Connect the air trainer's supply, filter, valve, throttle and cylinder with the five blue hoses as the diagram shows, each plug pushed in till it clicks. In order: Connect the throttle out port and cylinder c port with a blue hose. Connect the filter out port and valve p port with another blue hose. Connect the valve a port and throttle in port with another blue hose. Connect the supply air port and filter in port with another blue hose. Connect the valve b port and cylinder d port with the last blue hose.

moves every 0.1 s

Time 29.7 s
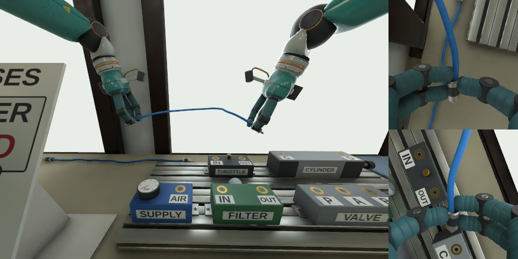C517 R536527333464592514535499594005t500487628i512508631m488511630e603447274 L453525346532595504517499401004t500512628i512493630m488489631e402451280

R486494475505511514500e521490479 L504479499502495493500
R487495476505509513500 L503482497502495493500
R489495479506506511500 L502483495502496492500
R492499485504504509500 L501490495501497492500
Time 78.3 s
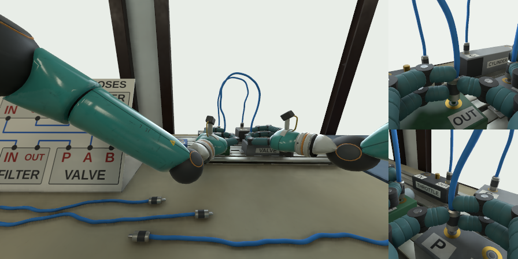C517 R545539359445510583582488556005t500488628i512507630m488511630e614483269 L523538360550498586586507450003t500512630i512495630m488489631e439492291

L499509500
L499510500
L499511500
L499511500
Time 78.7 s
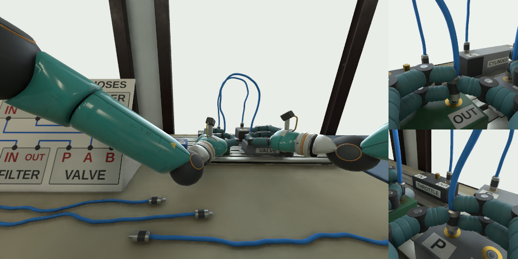C517 R545539359445510583582488556005t500488628i512507630m488511630e614484269 L524539360550497586586507450004t500512630i512494630m488489631e440493291

L499512500
L499513500
hold
hold
L499513500
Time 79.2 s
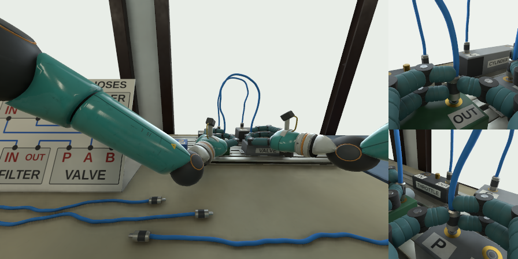C517 R545539359445510583582488556005t500488628i512507630m488511630e614484269 L524539361550497586586507450004t500512630i512494631m488489631e440493291

hold
hold
hold
L499505501499500500500
L498508499
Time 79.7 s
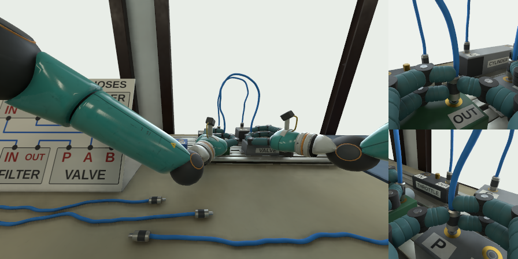C517 R545539359445510583582488556005t500488628i512507630m488511630e614484269 L524539360550497587586506450004t500512630i512494631m488489631e440493291

L497508499499500501500
L497506499
hold
hold
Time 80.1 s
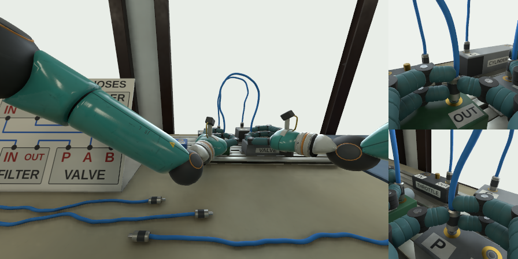C517 R545538359445510583582488556005t500488628i512507630m488511630e614483269 L523539360550497587586506450004t500512630i512494631m488489631e439493291

hold
hold
L498509500
L498512500
R500503500 L498513500
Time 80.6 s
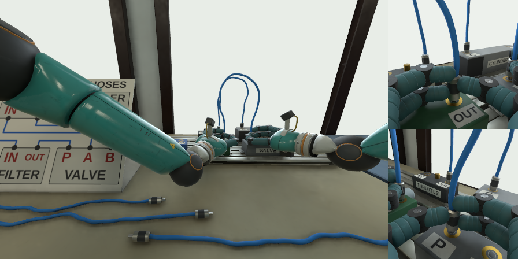C517 R545539359445510583582488556005t500488628i512507630m488511630e614483269 L523539360550496587586507450004t500512630i512494631m488489631e440493291

L497515500
hold
L498513500
L498514500
L498515500
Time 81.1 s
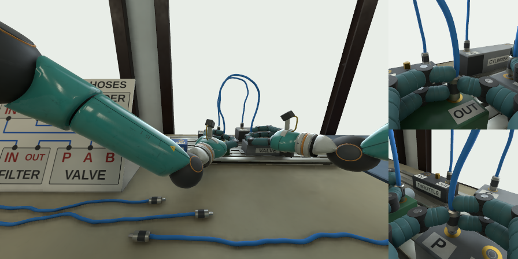C517 R545539359445510583582488556005t500488628i512507630m488511630e614484269 L523540360550497586586507450004t500513630i512494630m488489631e440494290

hold
L498516500
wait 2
R500504501
R500507501
R500510501
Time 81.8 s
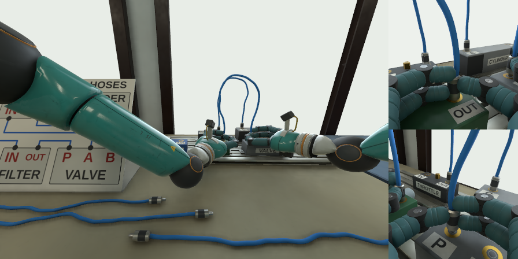C516 R545539359445509583582487556005t500488628i512507630m488511630e614484269 L523540360550497586586507450004t500513630i512494630m488489631e440494291

R500512501
R500512501
R501513500
R501513500
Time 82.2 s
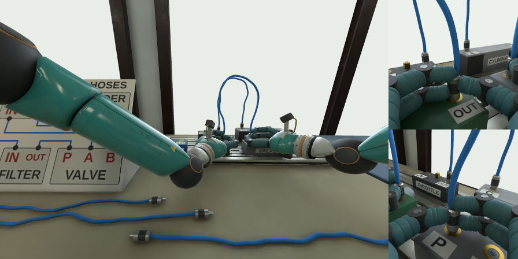C516 R545540360445509583582487556005t500488628i512507630m488511630e614485270 L523540360550496586586507450004t500513630i512494630m488489631e440495291

R501514500
hold
R500512500
hold
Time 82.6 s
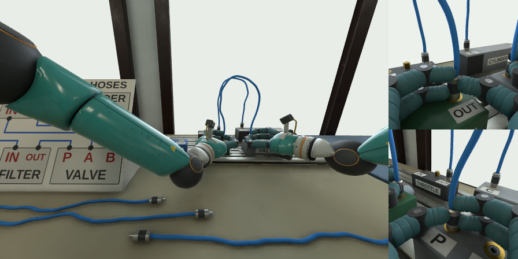C516 R545541360445509583582487556005t500488628i512507630m488511630e614486270 L523540360550497586586507450004t500513630i512494630m488489631e440494291

hold
hold
R500509500 L498511501
R500506500 L498507500
R500505500 L498504500
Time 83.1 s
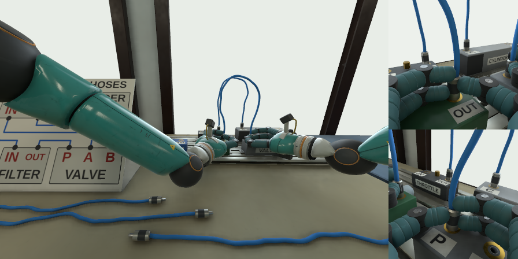C517 R545540359445509583582488556005t500488628i512507630m488511630e614485269 L523540360550498586586507450004t500513630i512494630m488489631e439494291

R500503500 L498502501
L498501501
hold
hold
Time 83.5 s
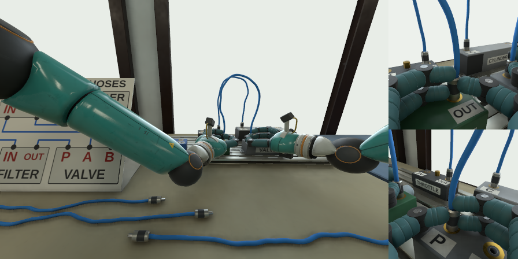C517 R545540359445510583582488556005t500488628i512507630m488511630e614484269 L523540359550498586586507450004t500513630i512494630m488489631e439493291

R500500500 L498502501500500500500
hold
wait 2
Ri500492496 Lt500488492i500508495m500510494
Rt500504497i500499498m500497497 Lt500495496i500501498m500504497
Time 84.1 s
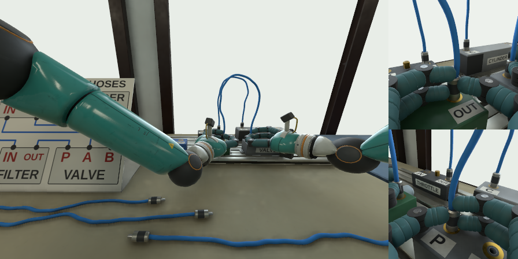C517 R545540359445510583582488556005t500488628i512507630m488511630e614484268 L523540359551498586586507450004t500513630i512495630m488489631e439493290

Rt500495501i500508501m500505500 Lt500504500i500491500m500495499
Rt500491502i500512501m500509500 Lt500508499i500486500m500491499
Rt500491502i500512501m500510501 Lt500509500i500486501m500490500
R500505500t500494501m500507501 Lt500508500i500491501
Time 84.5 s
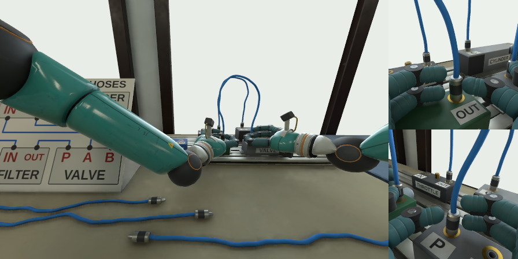C517 R545539359445510583582488556020t500480630i512517631m488518630e614484269 L523540360550498586586507450019t500519629i512483630m488483630e439493290

Rt500498500i500503500m500503501 Lt500503500m500497500
Li500499500
R502501496m500499500 L498499495499501500500t500499500
R506499487498498499500 L492492486499502500500m500500501
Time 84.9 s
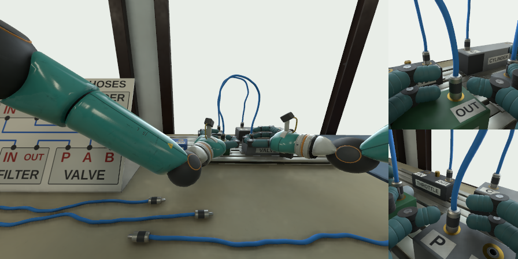C517 R545540359445510583582488556025t500478630i512521631m488521631e615484268 L522540359551499586586507449025t500522629i512480631m488480630e438492290

R508497479496496497500 L484486477498505501500t500499500
R507495476494495496500 L477482467495509503500
R504495477492494496500 L472483462493512505500
R499497481492494495500 L469485462491514507500
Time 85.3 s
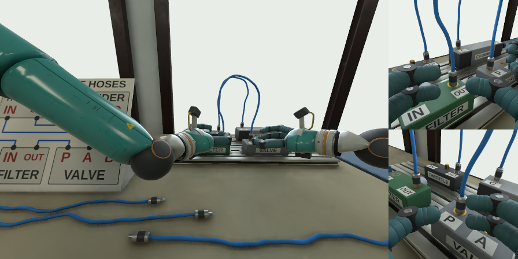C517 R548537349440520577577489563025t500478630i512520631m488520631e621477262 L513533345560507579579506439025t500521629i512480631m488480631e421480291

R496500485492495494500 L469489464491514508500
R493501488491495494500 L470491466491514508500
R492502490491495494500 L470493468491515509500e462463481
R490502491492495494500 L469494470491515510500
